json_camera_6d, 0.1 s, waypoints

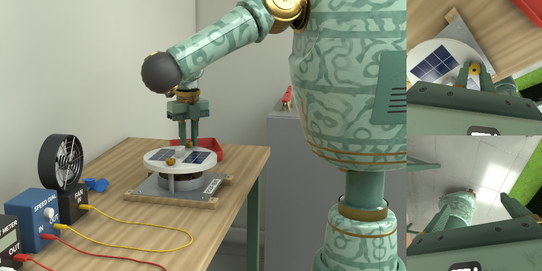R 608 59 1843, 1 96 27, 97 -8 24, 110. L -41 19 1540, 1 96 27, 89 -13 43, 23. Base. Camera 545, -1 -96 -27
{"right": {"position": [0.608, 0.059, 1.843], "rotation": [-0.253, -0.254, 0.933, 0.967, -0.077, 0.241], "gripper": 0.110}, "left": {"position": [-0.041, 0.019, 1.540], "rotation": [-0.449, -0.235, 0.862, 0.893, -0.133, 0.429], "gripper": 0.023}, "base": [0.000, 0.000, 0.000]}

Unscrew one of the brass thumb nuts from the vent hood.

{"right": {"position": [0.608, 0.059, 1.843], "rotation": [-0.254, -0.254, 0.933, 0.967, -0.078, 0.242], "gripper": 0.110}, "left": {"position": [-0.041, 0.020, 1.540], "rotation": [-0.826, -0.143, 0.545, 0.564, -0.230, 0.793], "gripper": 0.000}, "base": [0.000, 0.000, 0.000]}
